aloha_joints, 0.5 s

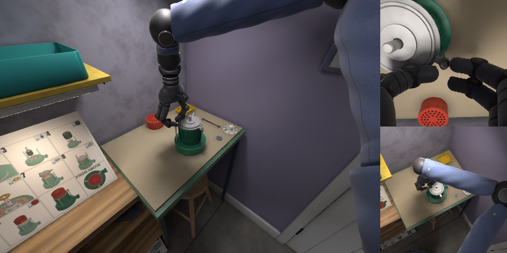R joints 126 22 -112 111 -71 28 54, 680 -24 163, 0 0 -100, -54 84 0, 13, tips 0 -18 159, 15 17 160, -15 17 160. Torso joints 524. Base. Head -8 36. Camera 143 -16 534, 80 -12 -60, -15 -99 0
[2.208, 0.388, -1.957, 1.932, -1.245, 0.496, 0.939, 0.08, 0.000, -0.018, 0.159, 0.015, 0.017, 0.160, -0.015, 0.017, 0.160, 0.524, 0.000, 0.000, 0.000, -0.147, 0.632]

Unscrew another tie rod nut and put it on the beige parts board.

[2.189, 0.396, -1.933, 1.929, -1.273, 0.488, 1.208, 0.08, 0.000, -0.018, 0.159, 0.015, 0.017, 0.160, -0.015, 0.016, 0.160, 0.524, 0.000, 0.000, 0.000, -0.145, 0.632]
